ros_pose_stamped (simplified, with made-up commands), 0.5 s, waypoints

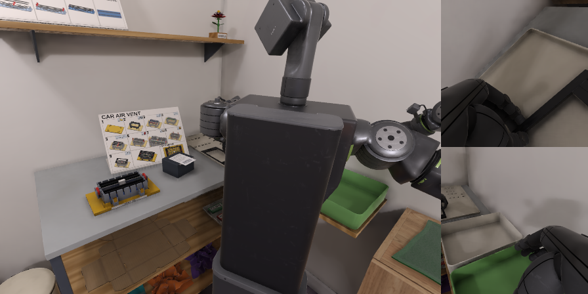R 324 -269 307, -11 51 -85, 98 18 -2, 81, tips 13 -10 103, 18 89 104, 3 90 105, -11 90 102, -24 88 86. L 626 380 16, 4 -2 -100, -89 44 -5, 6, tips 12 -30 104, 19 -48 105, 5 -48 104, -8 -34 52, -17 -33 47. Base. Camera -514 -53 578, 85 35 -40, 40 -92 4
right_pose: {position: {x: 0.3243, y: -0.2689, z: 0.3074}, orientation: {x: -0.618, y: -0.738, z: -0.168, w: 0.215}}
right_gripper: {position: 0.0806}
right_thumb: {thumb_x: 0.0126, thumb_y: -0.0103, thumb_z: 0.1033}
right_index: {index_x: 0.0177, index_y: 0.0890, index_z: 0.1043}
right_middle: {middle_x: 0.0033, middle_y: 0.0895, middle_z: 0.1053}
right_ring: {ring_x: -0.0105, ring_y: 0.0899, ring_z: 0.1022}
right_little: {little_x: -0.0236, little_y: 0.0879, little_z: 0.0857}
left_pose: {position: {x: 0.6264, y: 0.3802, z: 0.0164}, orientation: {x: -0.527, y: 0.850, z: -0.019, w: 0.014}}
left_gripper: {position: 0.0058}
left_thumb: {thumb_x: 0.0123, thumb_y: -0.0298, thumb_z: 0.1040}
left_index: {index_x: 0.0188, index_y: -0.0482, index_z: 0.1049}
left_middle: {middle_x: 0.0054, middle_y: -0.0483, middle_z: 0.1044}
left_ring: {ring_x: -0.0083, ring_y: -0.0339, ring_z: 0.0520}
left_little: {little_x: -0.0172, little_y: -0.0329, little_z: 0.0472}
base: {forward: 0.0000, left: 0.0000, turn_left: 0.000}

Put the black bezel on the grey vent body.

right_pose: {position: {x: 0.3252, y: -0.2683, z: 0.3072}, orientation: {x: -0.618, y: -0.737, z: -0.167, w: 0.215}}
right_thumb: {thumb_x: 0.0125, thumb_y: -0.0103, thumb_z: 0.1033}
right_index: {index_x: 0.0178, index_y: 0.0890, index_z: 0.1043}
right_ring: {ring_x: -0.0106, ring_y: 0.0899, ring_z: 0.1022}
left_pose: {position: {x: 0.6270, y: 0.3803, z: 0.0319}, orientation: {x: -0.527, y: 0.850, z: 0.002, w: -0.002}}
left_gripper: {position: 0.0000}
left_thumb: {thumb_x: 0.0149, thumb_y: -0.0501, thumb_z: 0.0957}
left_index: {index_x: 0.0175, index_y: -0.0386, index_z: 0.1012}
left_middle: {middle_x: 0.0047, middle_y: -0.0397, middle_z: 0.1002}
left_ring: {ring_x: -0.0082, ring_y: -0.0338, ring_z: 0.0486}
left_little: {little_x: -0.0175, little_y: -0.0330, little_z: 0.0439}
base: {forward: -0.0002, left: 0.0000, turn_left: 0.000}
